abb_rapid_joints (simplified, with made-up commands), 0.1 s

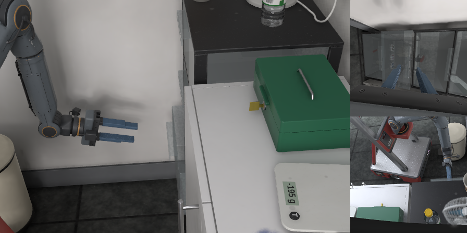R joints 11 54 123 -118 73 -86, 647 -337 456, 28 -92 -26, -3 -28 96, 54. Torso joints 251. Camera -514 -731 1469, 77 16 -61, 19 -98 -2
MoveAbsJ [11.5,54.0,122.9,-117.9,73.3,-86.2], v10, fine, tool0;
g_MoveTo 53.7;
Set_torso [251.0];

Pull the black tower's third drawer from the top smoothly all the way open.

MoveAbsJ [15.5,60.9,116.5,-120.8,78.5,-89.6], v300, fine, tool0;
